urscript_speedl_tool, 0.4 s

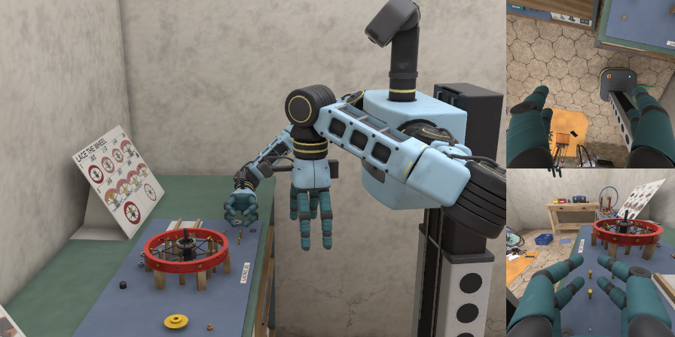R -51 608 1457, -8 21 -98, -100 0 8, 18, tips 19 -17 131, 19 17 131, -19 17 131, -19 -17 131. L 94 390 889, 0 100 0, -8 0 100, 112, tips 19 66 131, 19 -66 131, -19 -66 131, -19 66 131. Base. Camera 683, -1 30 95, 100 2 0

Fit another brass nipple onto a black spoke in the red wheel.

speedl(in_tool([0.000, 0.000, 0.001, 0.00, 0.01, 0.01]), a=5) # right
rq_move(214) # right
set_thumb([0.000, 0.000, 0.000]) # right
set_index([0.000, 0.000, 0.000]) # right
set_middle([0.000, 0.000, 0.000]) # right
set_ring([0.000, 0.000, 0.000]) # right
speedl(in_tool([0.000, 0.000, 0.000, 0.00, 0.00, 0.00]), a=5) # left
rq_move(0) # left
set_thumb([0.000, 0.000, 0.000]) # left
set_index([0.000, 0.000, 0.000]) # left
set_middle([0.000, 0.000, 0.000]) # left
set_ring([0.000, 0.000, 0.000]) # left
set_base([0.000, 0.000, 0.000])
